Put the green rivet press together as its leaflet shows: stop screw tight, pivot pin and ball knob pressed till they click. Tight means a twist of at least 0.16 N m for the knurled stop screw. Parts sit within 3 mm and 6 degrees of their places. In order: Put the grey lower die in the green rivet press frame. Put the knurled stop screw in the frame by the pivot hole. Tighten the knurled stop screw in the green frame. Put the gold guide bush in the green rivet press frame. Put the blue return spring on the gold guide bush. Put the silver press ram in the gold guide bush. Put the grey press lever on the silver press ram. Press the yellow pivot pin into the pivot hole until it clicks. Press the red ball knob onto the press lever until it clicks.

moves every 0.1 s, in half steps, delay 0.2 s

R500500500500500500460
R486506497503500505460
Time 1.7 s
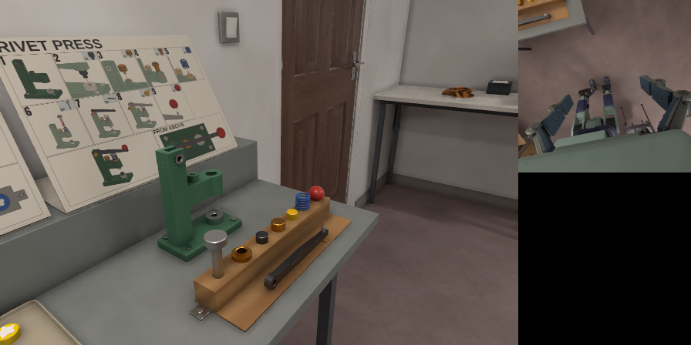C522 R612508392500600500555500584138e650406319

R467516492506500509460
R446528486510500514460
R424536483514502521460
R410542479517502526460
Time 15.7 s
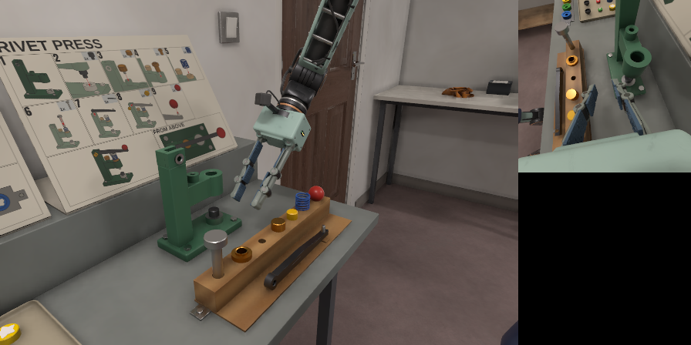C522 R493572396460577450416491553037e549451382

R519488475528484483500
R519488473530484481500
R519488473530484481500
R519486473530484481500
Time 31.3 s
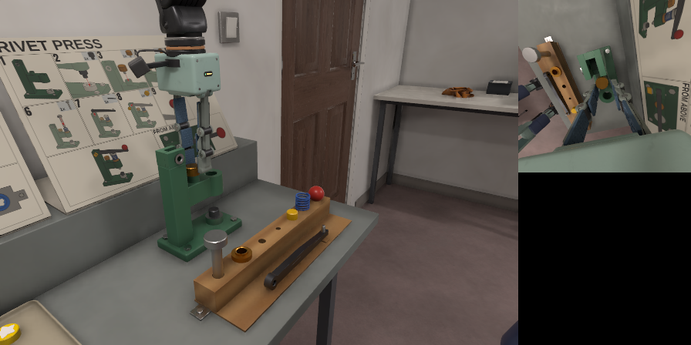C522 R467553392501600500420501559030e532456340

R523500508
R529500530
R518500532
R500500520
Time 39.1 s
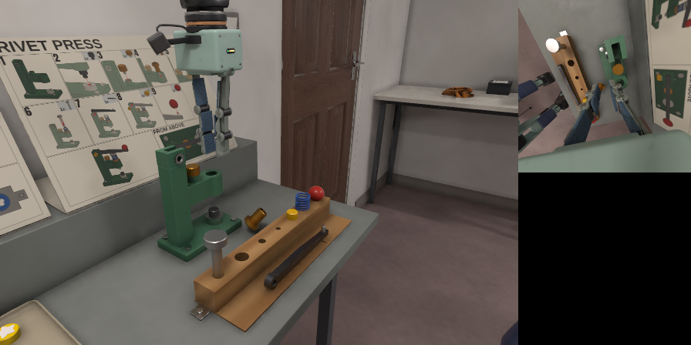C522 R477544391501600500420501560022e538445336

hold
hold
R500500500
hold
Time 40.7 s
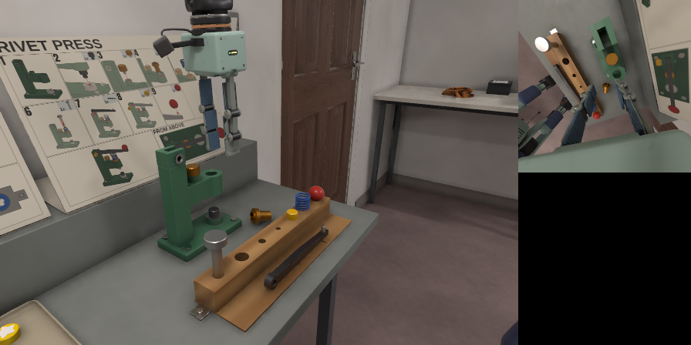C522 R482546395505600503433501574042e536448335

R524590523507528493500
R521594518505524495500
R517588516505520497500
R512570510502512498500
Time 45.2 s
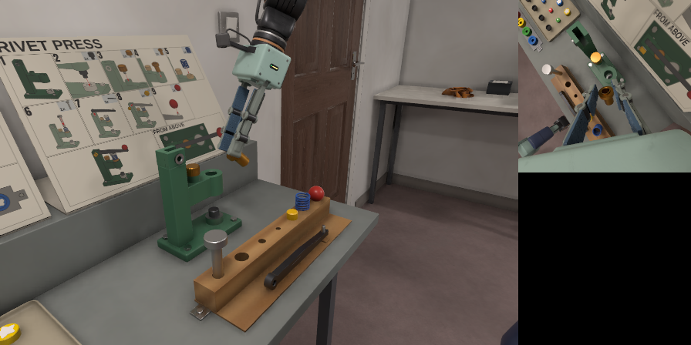C522 R483546402459586471448504585032e549437362

R488494500480494531500
R488496500481494533500
R486496499481496533500
R488498500482496531500
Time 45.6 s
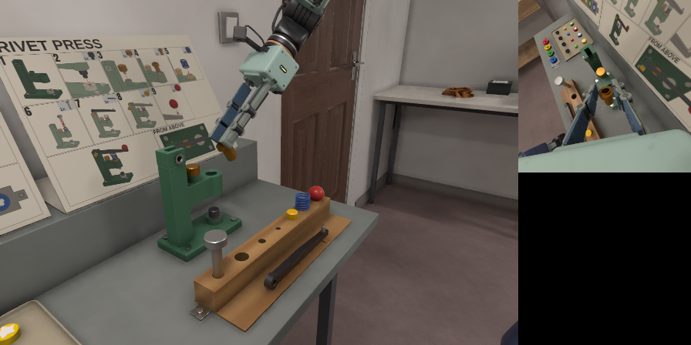C522 R480544402442569456443504582032e552441374

R488498500482494529500
R488500500482494529500
R490502500485496524500
R494508499489498516500
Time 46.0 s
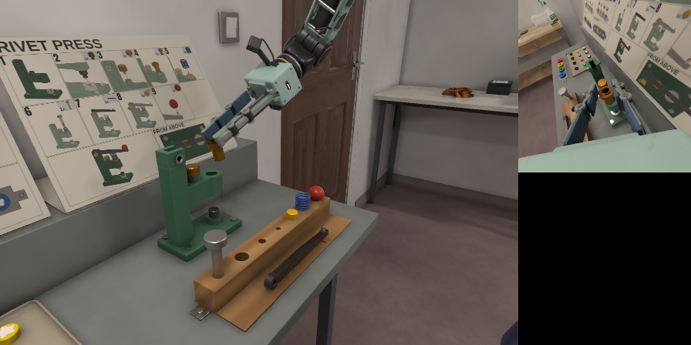C522 R477543402430546445439501579032e553450385

R498520500494500509500
R500528500
R500520500
R500506500500500500500
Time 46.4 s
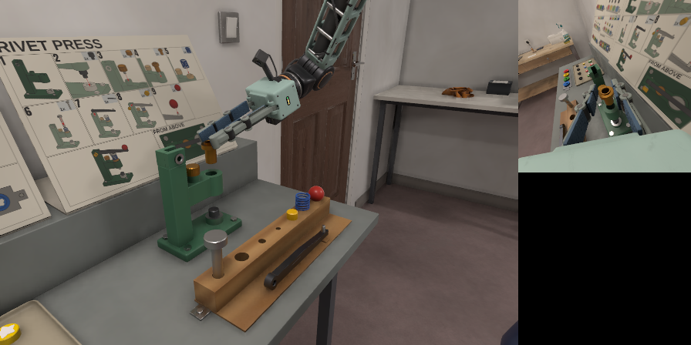C522 R476546402427535441437500578032e552457391

hold
hold
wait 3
R499508496
R497514493498498500500
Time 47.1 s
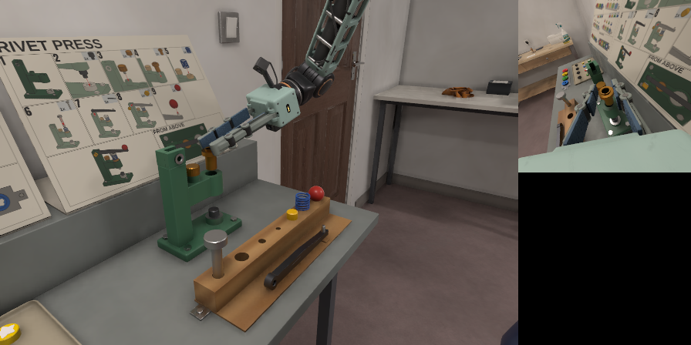C522 R476548402427534441438500578032e552457391

R497516495
R500516500
R502520500
R500526500
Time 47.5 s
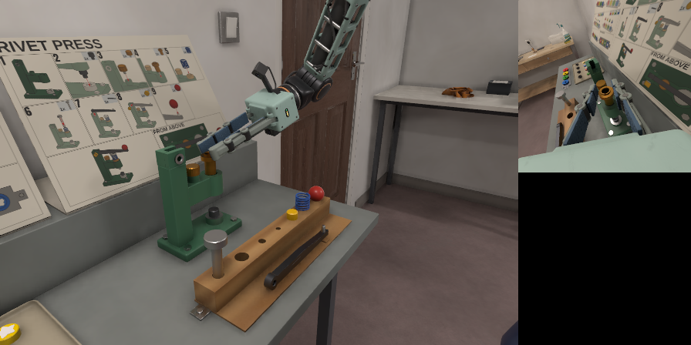C522 R475551401427534440437501577033e551460392

R500528500
R500526500
R500514500
hold
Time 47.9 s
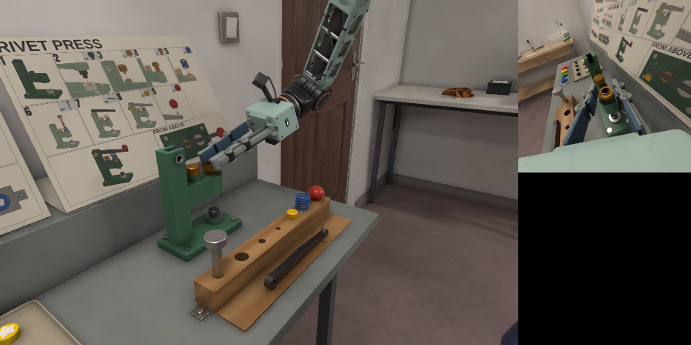C522 R475556401427534440437501578032e550465393

hold
R500502500500500500511
hold
hold
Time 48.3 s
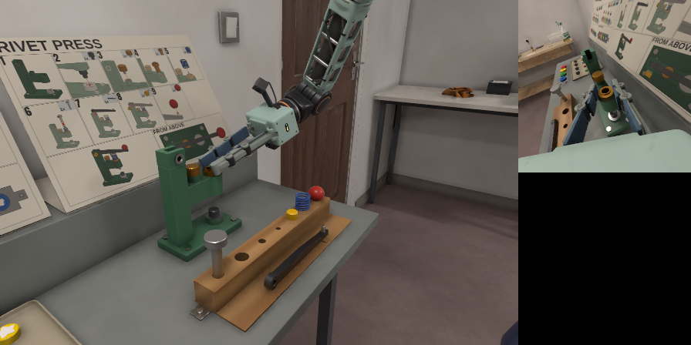C522 R475557401427534440437501578033e550465393

hold
hold
hold
R507480505
R516460511502500498496
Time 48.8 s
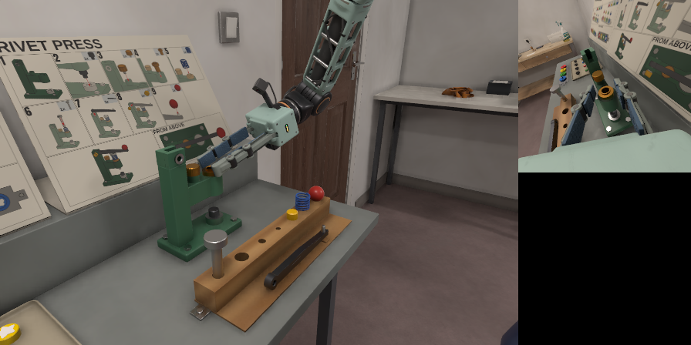C522 R475558401427534440437501578044e550465393

R524452515503500496500
R526456513505498495500
R527472509510496492500
R528488501515496487500
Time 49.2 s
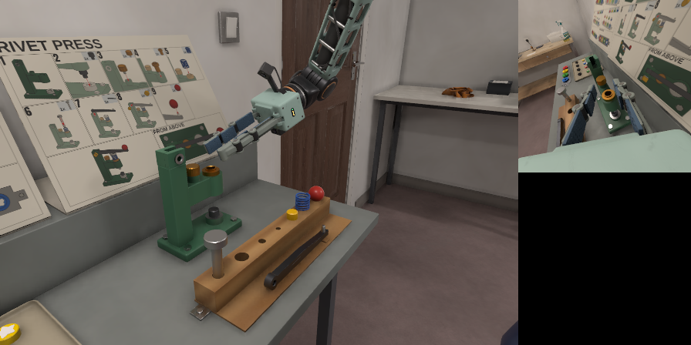C522 R480548404428537441437500578040e553457392

R531504498518494481500
R533512496523492478500
R535516497525492476500
R536514495525494474500
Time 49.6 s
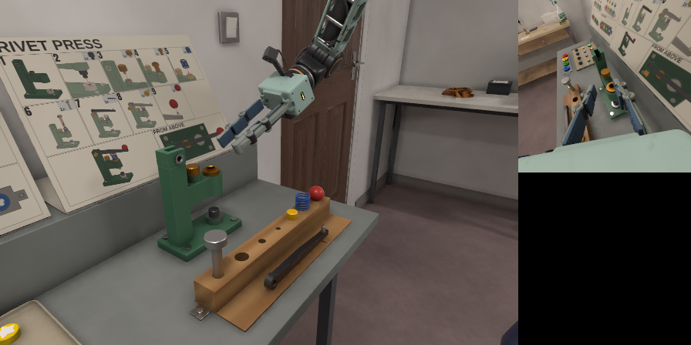C522 R487548404437554445434498575040e554448385

R538514495525494474500
R540514495525492474500
R540516495525492474500
R536514495525492474500
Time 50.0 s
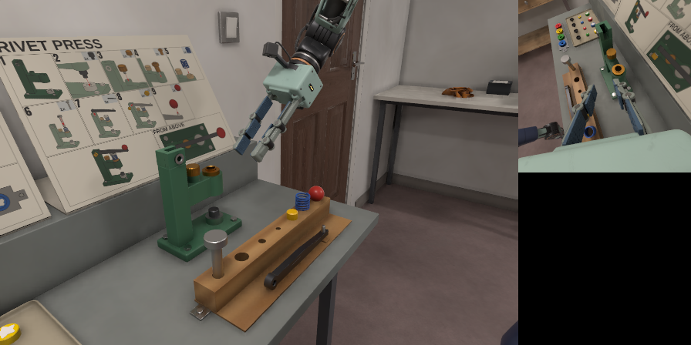C522 R496551403451575455429497571040e553440374

R536514495525492474500
R538514495525492474500
R539514497525494474500
R537514497525494474500
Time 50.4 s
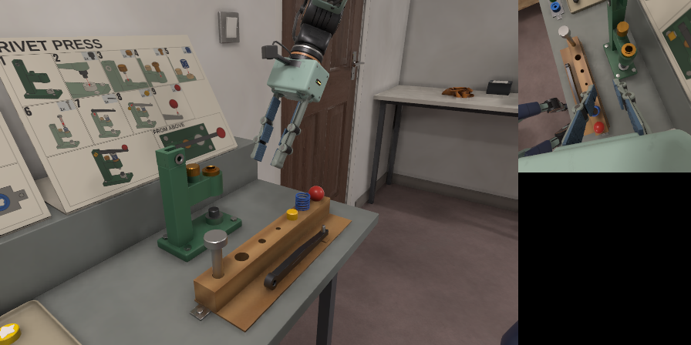C522 R504554402469590469425497566040e551435362

R538516495525492474500
R536514495525492476500
R535512497525494476500
R531512498523494478500
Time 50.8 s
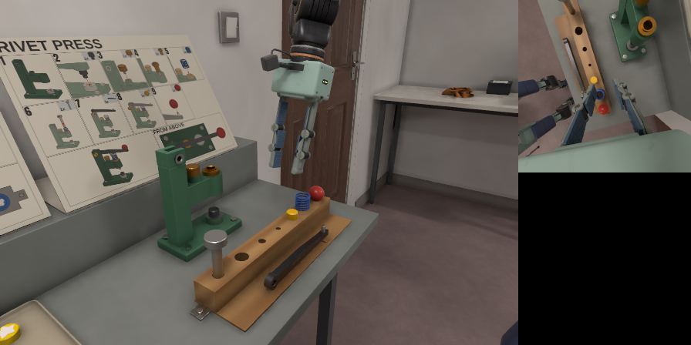C522 R512558402487598486421499561040e549433350

R523520498516496483500
R515530499510498490500
R508538500505498495500
R504536499
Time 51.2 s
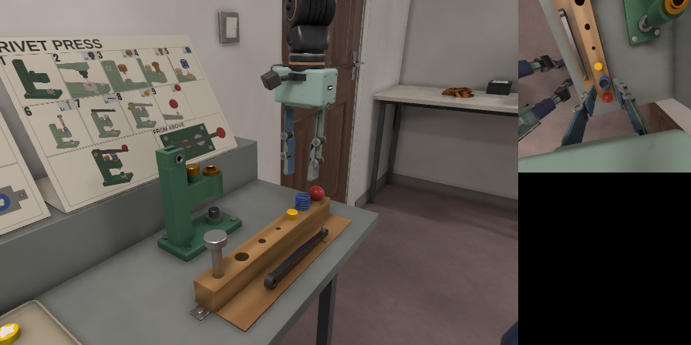C522 R518562401500600499419500559040e545435341

R502522500
R500506500
hold
hold
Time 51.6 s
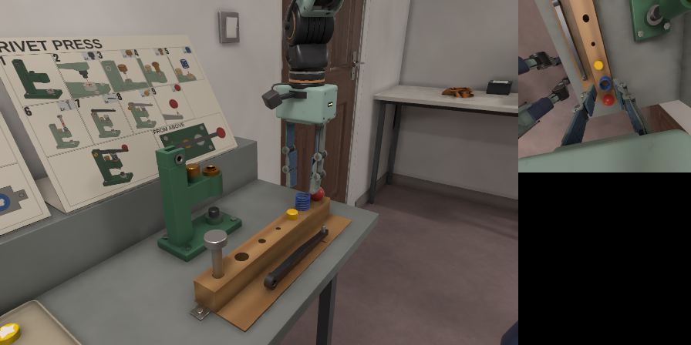C522 R518567401500600499419501559040e543438342

hold
R500514500
R502526502502502498500
R500532502
R498528502
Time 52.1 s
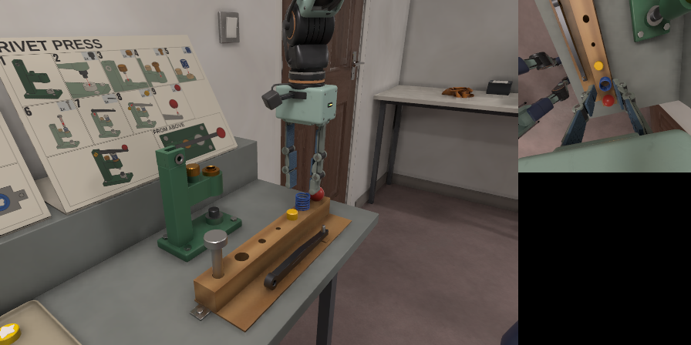C522 R518569401501600499419501559040e542439343

R502526502
R500522500
R500512500
hold
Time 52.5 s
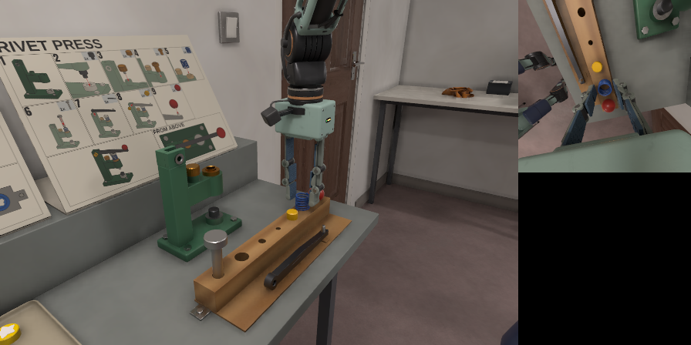C522 R518575402501600500419501559040e540443344

hold
R500500500500500500479
hold
hold
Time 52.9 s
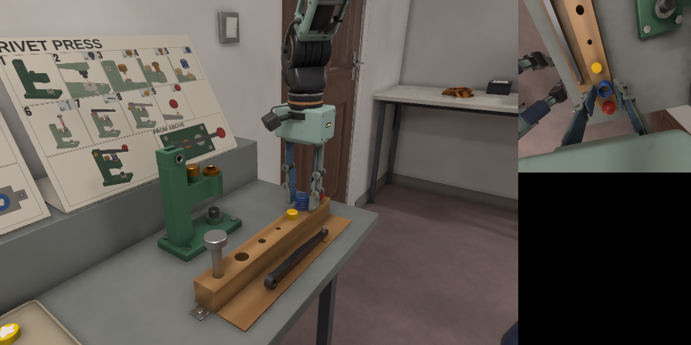C522 R518576402501600500419501559040e540443344

hold
hold
hold
R500480500
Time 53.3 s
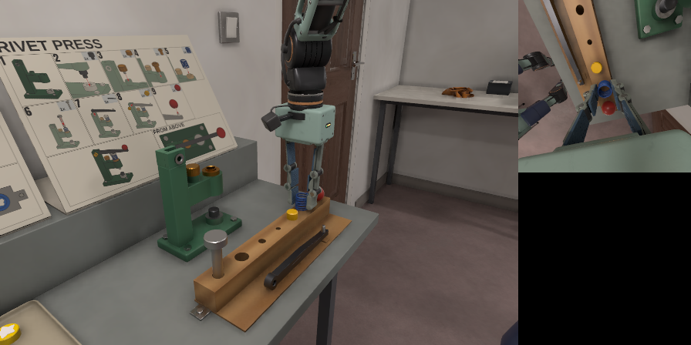C522 R518576402501600500419501559029e539443344

R498458500
R490436498
R480424498
R460422498
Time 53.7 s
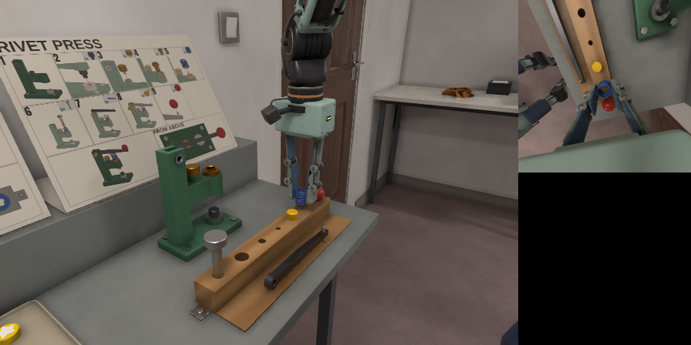C522 R518570401501600500420500559029e542439341

R442434497
R423450496
R411464495
R403472494498498502500
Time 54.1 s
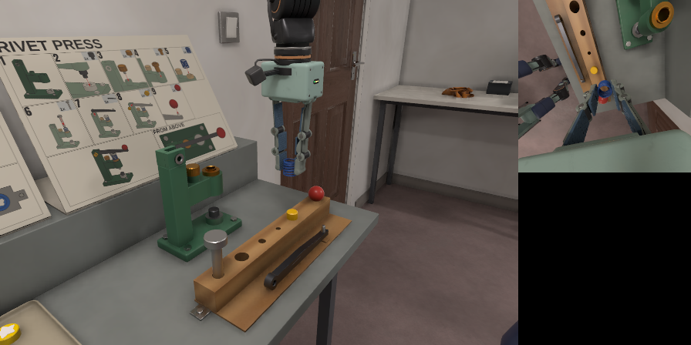C522 R508554401501600500420501559029e543437337

R403476496
R407478496
R415480496
R432490495
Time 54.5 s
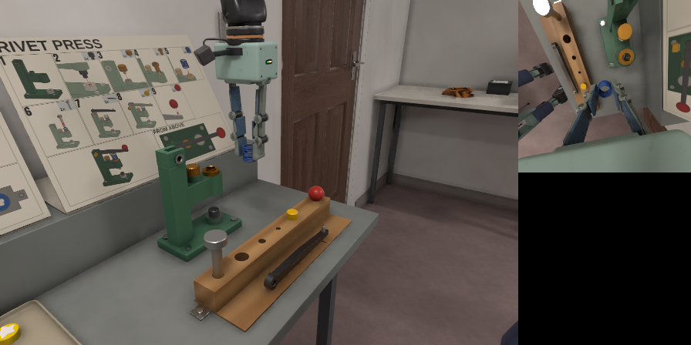C522 R487548400502600499419502559029e537446338

R454502497
R473516501
R485524501
R494518499
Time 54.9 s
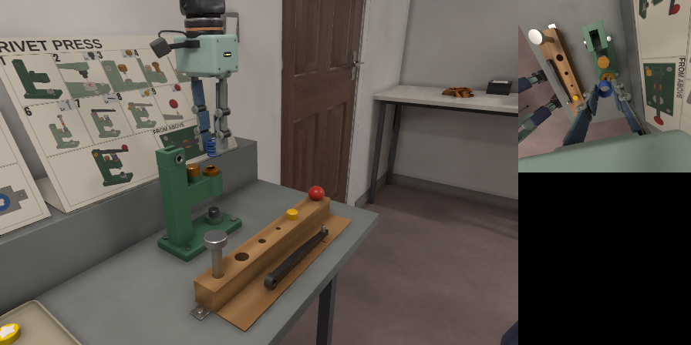C522 R474547399501600499419501559029e534452341

hold
hold
hold
hold
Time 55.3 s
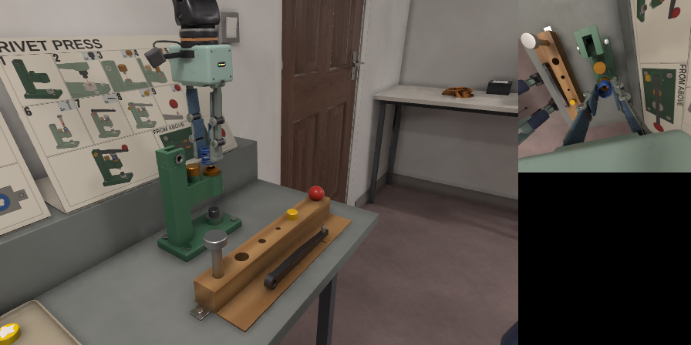C522 R473550399501600499419501559029e533454341

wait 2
R500510502
R501518504502502500500
R502518502
R500514500
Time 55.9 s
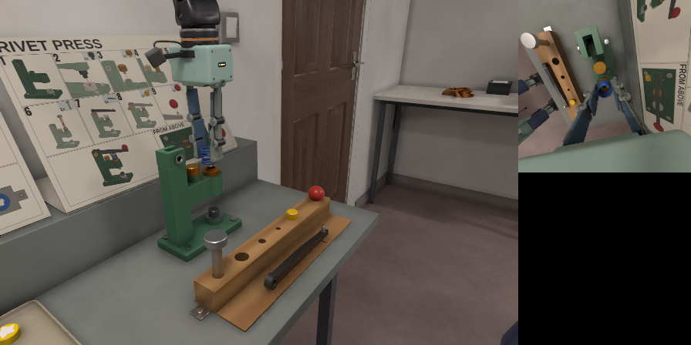C522 R473551399501600500419501559029e533454341

hold
R500504500
hold
hold
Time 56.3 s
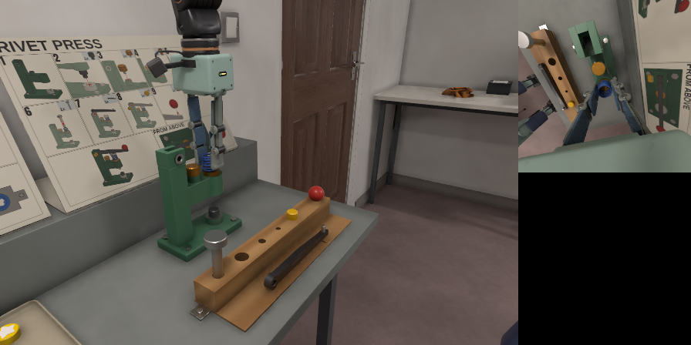C522 R473553399500600500420500559029e532455341

R500502500500500500511
hold
hold
hold
hold
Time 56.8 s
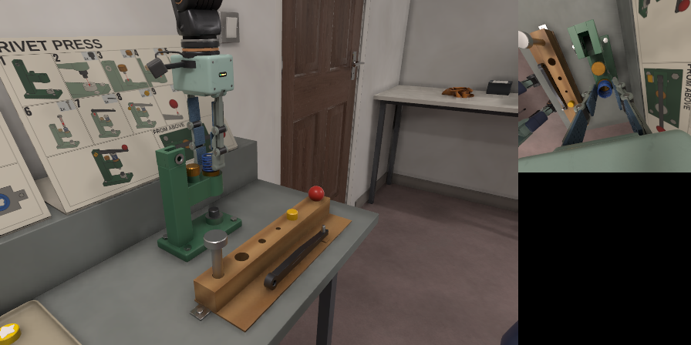C522 R473554399500600500420500559040e532455341

hold
R500478500
R500456498
R504450491
R508460481
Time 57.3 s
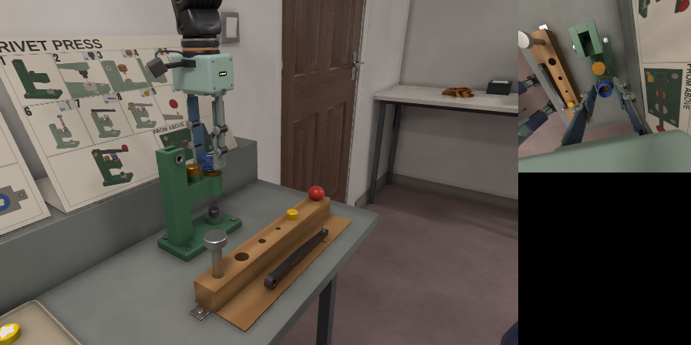C522 R473550399500600500420500559040e533453341

R516478460
R524492439e523460455
R530500418
R530504406500500498504
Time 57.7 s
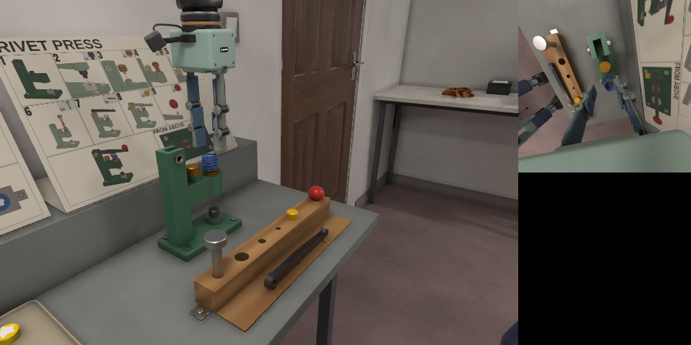C522 R475544393500600500420500559040e537446334

R522510396
R514514395
R505518399
R500522404
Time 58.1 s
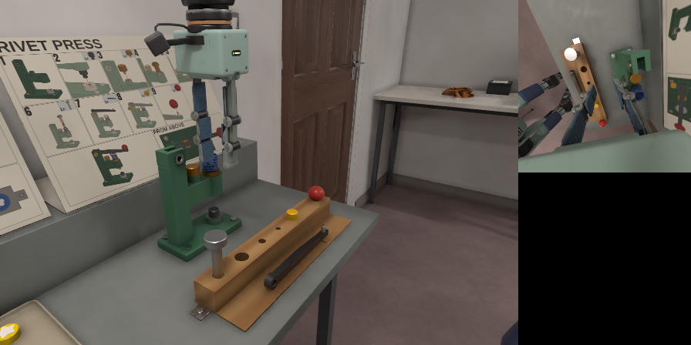C522 R481545372500600501419500559040e544439319

R499530420
R498538447
R498542469
R499540485
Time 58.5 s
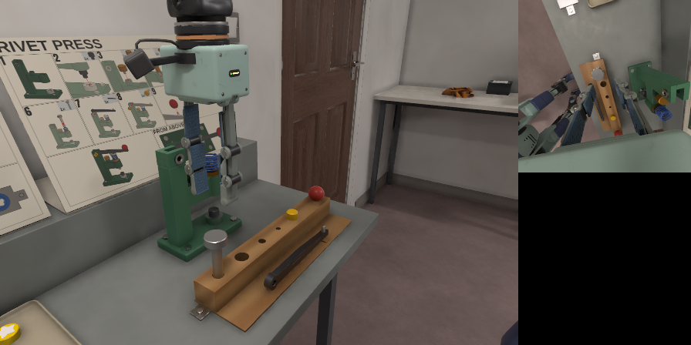C522 R481551353501600501420500559044e546440309

R501522496
hold
hold
hold
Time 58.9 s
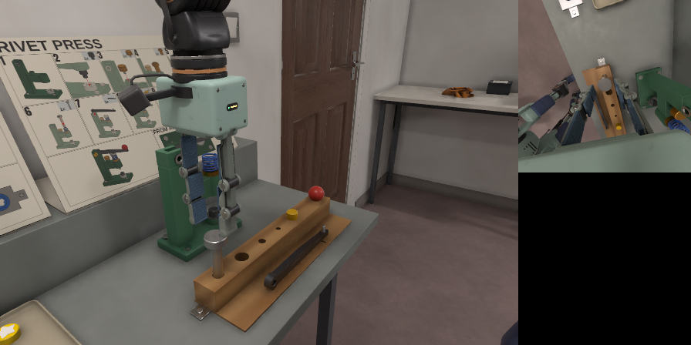C522 R481557350501600501420500559044e544443308

hold
R502516502
R502532502498498500500
R502536500
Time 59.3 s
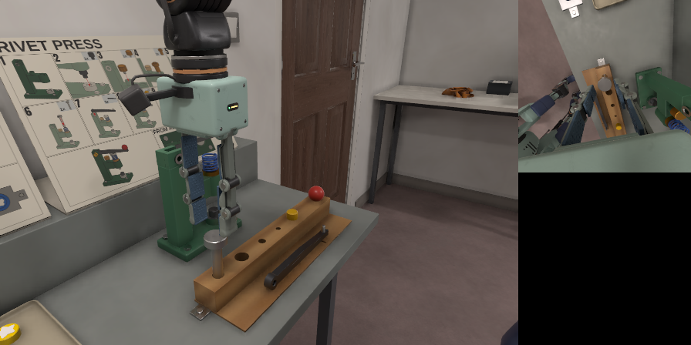C522 R481558350501600501420500559044e544443308

R500528500500500502500
R500516500
hold
hold
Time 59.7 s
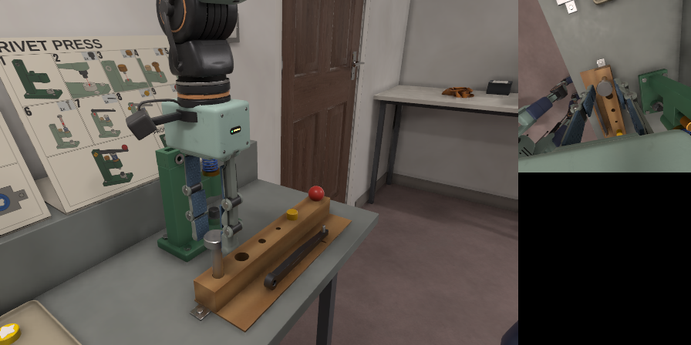C522 R482565350500600500419500559044e542446309

R500500500500500500478
hold
hold
hold
hold
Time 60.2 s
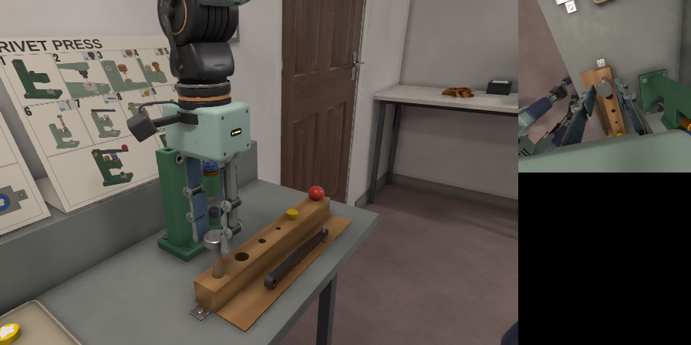C522 R482565350500600500419500559033e542446309

hold
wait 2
R500478500
R500452500
R500424500
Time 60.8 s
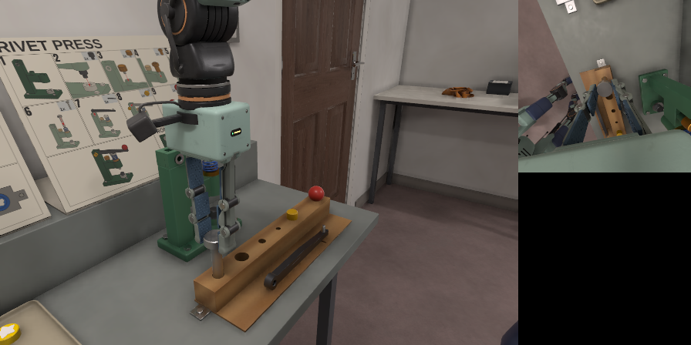C522 R482564350500600500419501559033e542445309

R500406502
R498398508e533456510
R498398520
R494406540
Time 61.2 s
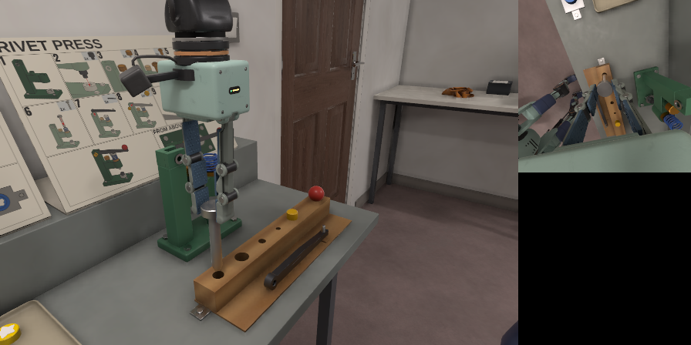C522 R481547350500600500419500559033e549436309

R491414557
R487432577
R485452591
R483470599
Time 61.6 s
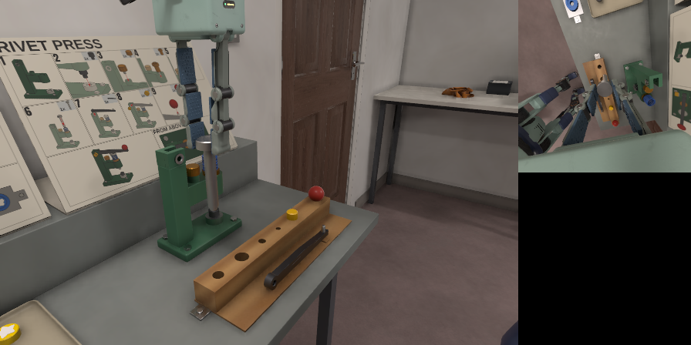C522 R480527360500600500419500559033e550432317

R482482603
R482484603
R484486597
R487494579
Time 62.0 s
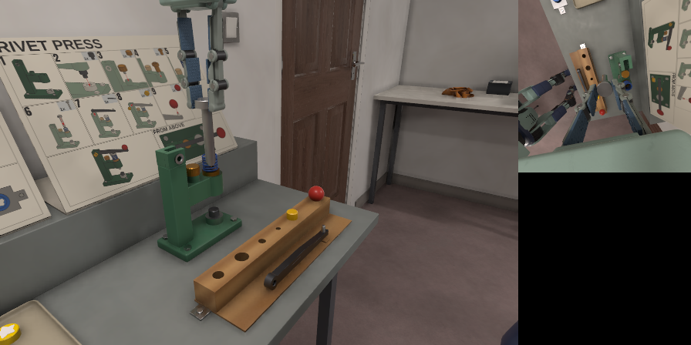C522 R476520382501600499419501559033e543438332

R490500561
R493512535
R497522518
R497516506502500500500
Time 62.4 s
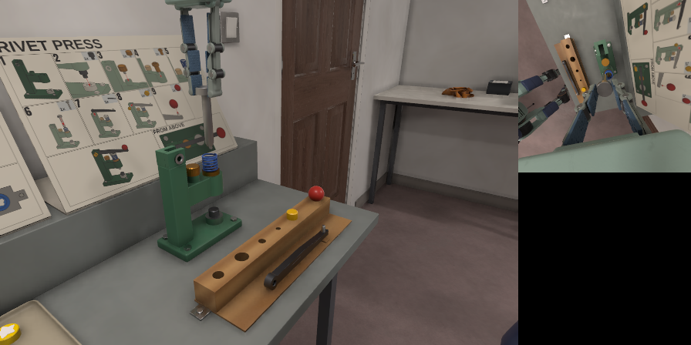C522 R473520398501600499419501559033e539443342

hold
hold
hold
hold
